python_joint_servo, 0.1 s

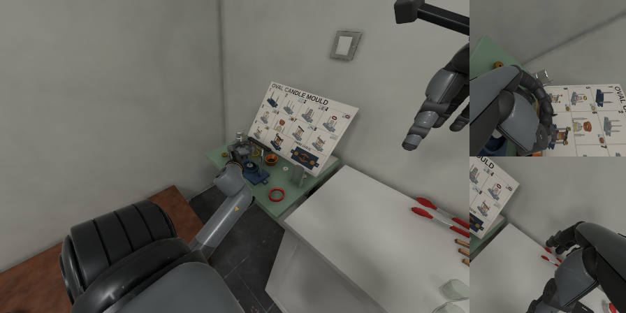R joints 113 42 -62 84 -99 98 -114, 501 68 394, 0 0 -100, 100 0 0, 96, tips 17 -13 122, 29 106 124, 6 107 125, -18 107 121. L joints -15 7 10 121 -34 -38 150, 518 467 136, 100 0 3, -1 -94 34, 0, tips 17 -39 107, 24 -51 109, 6 -44 66, -13 -41 58. Torso joints 626. Camera 105 66 542, 49 60 -63, 77 -64 0
right.servo_j([1.970, 0.725, -1.084, 1.472, -1.725, 1.712, -1.988])
right.gripper.move(0.096)
right.move_thumb(0.017, -0.013, 0.122)
right.move_index(0.029, 0.106, 0.124)
right.move_middle(0.006, 0.107, 0.125)
right.move_ring(-0.018, 0.107, 0.121)
left.servo_j([-0.270, 0.116, 0.174, 2.118, -0.594, -0.663, 2.609])
left.gripper.move(0.000)
left.move_thumb(0.017, -0.039, 0.107)
left.move_index(0.024, -0.051, 0.109)
left.move_middle(0.006, -0.044, 0.066)
left.move_ring(-0.013, -0.041, 0.058)
torso.move(0.626)

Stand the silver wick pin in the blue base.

right.servo_j([1.969, 0.726, -1.084, 1.473, -1.725, 1.712, -1.987])
left.servo_j([-0.277, 0.100, 0.175, 2.092, -0.621, -0.628, 2.630])
left.move_thumb(0.018, -0.042, 0.106)
left.move_index(0.024, -0.047, 0.107)
left.move_ring(-0.013, -0.041, 0.059)
